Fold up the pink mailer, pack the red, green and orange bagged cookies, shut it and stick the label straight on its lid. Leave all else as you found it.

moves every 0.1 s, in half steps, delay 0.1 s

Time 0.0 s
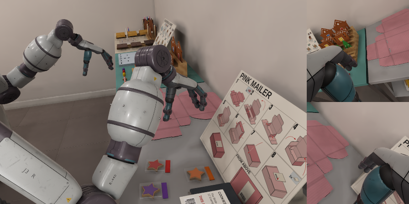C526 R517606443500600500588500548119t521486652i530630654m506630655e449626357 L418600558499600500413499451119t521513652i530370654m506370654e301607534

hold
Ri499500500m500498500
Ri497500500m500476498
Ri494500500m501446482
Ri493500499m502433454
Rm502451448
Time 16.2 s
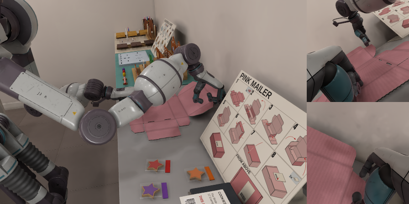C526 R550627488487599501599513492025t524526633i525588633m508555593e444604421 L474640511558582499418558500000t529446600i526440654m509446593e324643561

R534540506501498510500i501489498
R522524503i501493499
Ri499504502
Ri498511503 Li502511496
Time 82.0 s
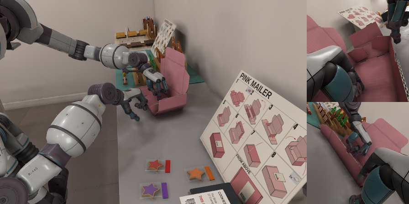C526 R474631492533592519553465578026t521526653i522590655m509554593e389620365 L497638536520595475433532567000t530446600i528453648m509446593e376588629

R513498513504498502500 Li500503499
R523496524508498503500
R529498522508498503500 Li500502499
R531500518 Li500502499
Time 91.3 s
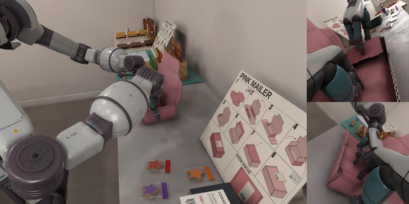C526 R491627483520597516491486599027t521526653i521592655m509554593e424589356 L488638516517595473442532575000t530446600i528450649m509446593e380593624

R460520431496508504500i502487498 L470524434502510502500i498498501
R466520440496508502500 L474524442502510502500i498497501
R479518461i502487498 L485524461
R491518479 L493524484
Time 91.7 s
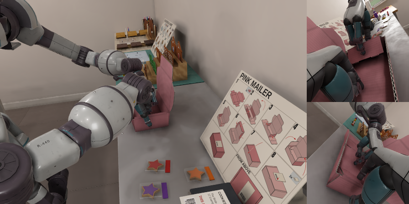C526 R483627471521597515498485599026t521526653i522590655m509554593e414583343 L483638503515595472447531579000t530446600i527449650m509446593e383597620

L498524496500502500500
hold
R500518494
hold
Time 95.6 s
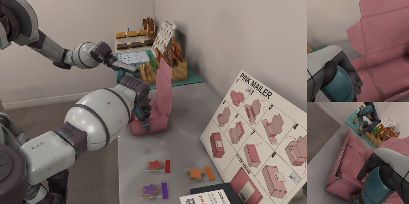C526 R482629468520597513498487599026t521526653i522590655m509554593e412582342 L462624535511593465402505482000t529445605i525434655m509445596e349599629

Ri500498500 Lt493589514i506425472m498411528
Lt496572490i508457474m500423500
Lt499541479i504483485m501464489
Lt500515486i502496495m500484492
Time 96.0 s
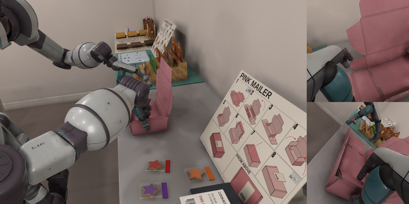C526 R482629468520597513498488599025t521526653i522590654m509554593e412582342 L462624535511593465402505482119t521536640i529343633m506349636e348599629

Lt500505494
Lt500502497
Ri500498500 L507512492502500496500m500499500
L522538477507498488500
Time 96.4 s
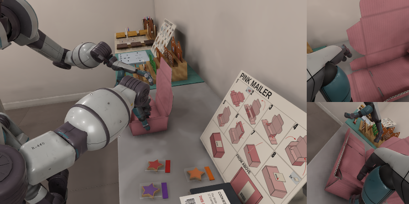C526 R482629468520597513498488599025t521526653i522590654m509554593e412582342 L463624535512593465402506482119t522544630i530341630m506340631e349600628

L536552472509498485500e509548458
L549540487
L546520501502500498500
L528512504499500508500
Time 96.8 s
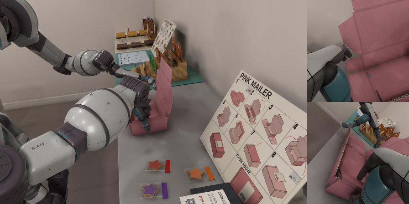C526 R482629468520597513498488599026t521525653i522590655m509554593e412582342 L469632531519593469403514482119t521545630i530341630m506340631e351607622

L510512501497500514500
L500516498497500518500
L498516498497500518500
Li499503503
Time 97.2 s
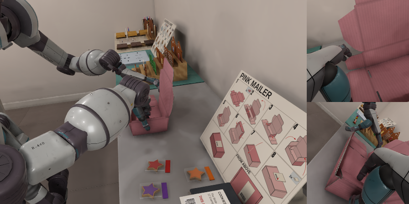C526 R482629468520597512498488599026t521525653i522590655m509554593e412582342 L473634532511594468402505482119t521545630i531338628m506338630e356607621

hold
Rt500502500i500499500 L496514498i499506506m499505504
Li498507506
R500500500506498500500t500499500i499502500 Li499505504m499507506
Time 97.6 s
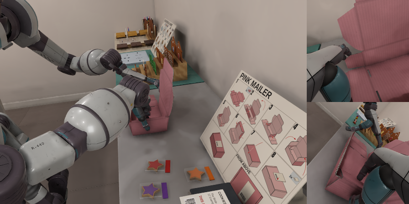C526 R482629468520597513498488599026t521525653i522590655m509554593e412582342 L473634532509594467402504482119t521545630i531336627m507336629e357607621

R500496498522496499500i499503500 L498512498m499510509
R500494496526496500500 Lm499513511
R502496496516498499500t501500500 L500510496i500504502m499515512
L500508496m500516512
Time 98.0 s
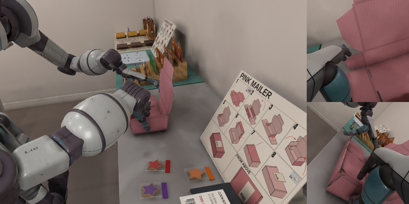C526 R481628468520595524496476597029t521524653i522593655m509554593e408582340 L473634532510594467402504482119t521545630i530337629m506338633e357607621

Lm500518512
L498512496m500519512
R502502500 L498512496t500498502i500502502m500513506
Rt500502500 L498512494t500496503i500503502m500509502
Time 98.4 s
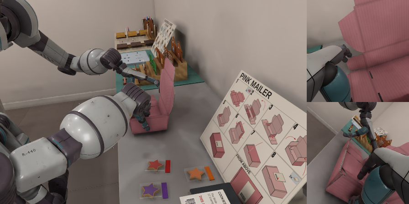C526 R481628468520594526496474596031t522522653i521593655m509554593e408582339 L474633532511594468402505481119t521545630i530340630m506341639e358607621

Li500503503m500509502
Rt500503500 Lt500496503
Ri500499500 Lm501509504
Li500502501m501510504
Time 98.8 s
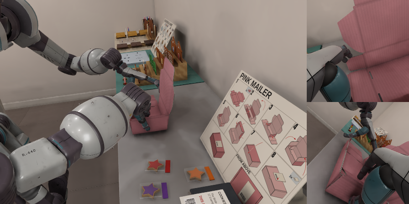C526 R481628468520594526496474596031t521522654i521593655m509554593e408582339 L474633532510594468402504481119t521542632i530342632m505342637e358607621

Li500503502m501511505
Rt500503499i500498500 L494512496
L490510493
Rt500504499 L488508493
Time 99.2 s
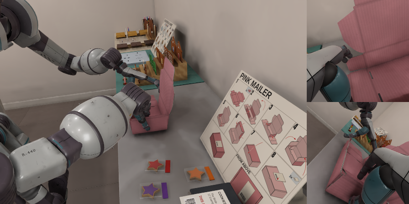C526 R481628468520594526496474597030t521523653i521593655m509554593e408582339 L474633532510594468402504481119t521540633i530343633m505344637e358607621

L488506493
Rt501504500 L488506493t500498501m501508504
Lm501508504
hold
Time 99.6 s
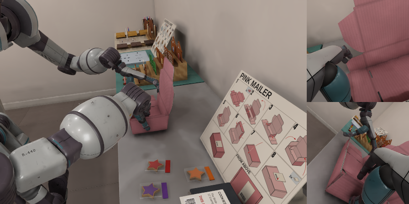C526 R481628468520594526496474597030t521523653i522593655m509554593e408582339 L472632532510594468402503481119t521540634i530343633m505345638e357607621

hold
hold
Rt501505500
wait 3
Rt501505499i500498500
R500500500506498500500t501503499i500501500
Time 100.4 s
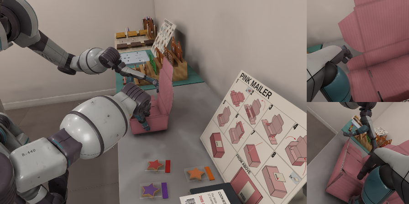C526 R481628468520594526496474597030t521523653i522593655m509554593e408582339 L472632532509594468402503481119t521538634i530343633m505345638e357606621

R500498498516496501500 L496506496
R498496496524496500500 L494504494
R498496494528496500500 L488504493m501507504
R500496494524496500500t500504500 L482506493i500502501m501507504
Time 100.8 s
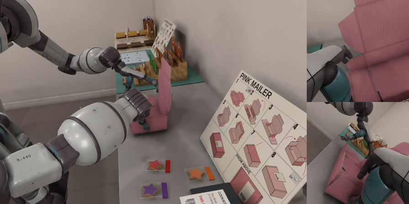C526 R481626467519590540493460592033t522521653i521594655m509554593e402585338 L471631532509594467402502481119t521538634i530344633m505346638e357606622

L482508495
R500500502504498500500
Li500501501
hold
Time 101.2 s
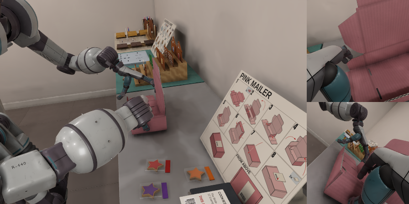C526 R481626467518587545492455589034t522520653i521594655m509554593e401586338 L469631532509594467402503481119t521538634i530345634m505346639e356606622

R500500500t499506499i500500499 L500500500500500500500t500499501
hold
Lt500498501i500501501m501506503
Rt499506500 Lt500498502i500502502m501506503
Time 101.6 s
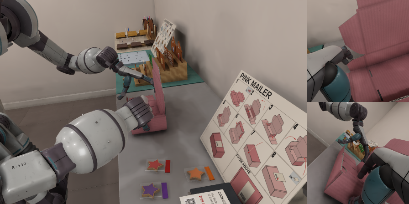C526 R481626467518587545492455589033t522521653i521596654m509554593e401586338 L470631532510594468402504481119t521537635i530346635m505349641e356606622

Lt500497502i500503502
Rt500504500 Lt500497502i500503502m501506503
Rt500506499i500495500m500500498 Lt500496502i500503501m501507503
Ri501495500m500499496 Lt500497502i500502501
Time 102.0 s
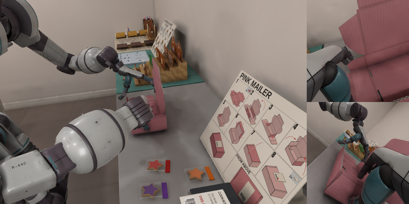C526 R481626467518587545492455589033t521521653i521595654m509554593e401586338 L470631532510594468402504481119t521534637i530349637m505350642e356606622

R498500502 L492510493498504506500t500500501i500500501m501505503
R498498504500502498500m500500496 L489516489495506510500t500503499i500498500
R498498504t500505499i500499500m500500496 L489516489495504510500t500503498i500499500
Rt500504500i499501500 L491516491t500501499
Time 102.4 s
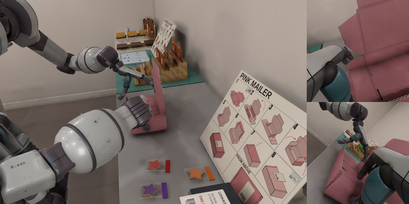C526 R481626467519587545492456589032t522520653i522592654m509554588e400586337 L469631532509594467402503481119t521534638i529347636m505347641e356606622

Rt500504500i499502500m500501498
Rt500504500m500501500
Rm500501501
Rt500506499
